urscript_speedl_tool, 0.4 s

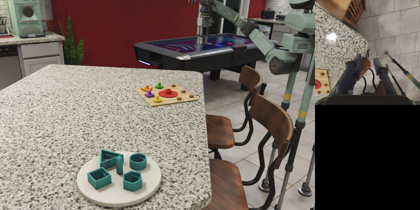R 311 293 1840, 0 100 0, 89 0 45, 33. Base. Camera 514, 1 38 92, 100 -2 0

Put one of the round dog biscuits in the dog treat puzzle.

speedl(in_tool([0.000, 0.000, 0.000, 0.00, 0.00, 0.00]), a=5)
rq_move(184)
set_base([0.070, -0.199, 0.426])
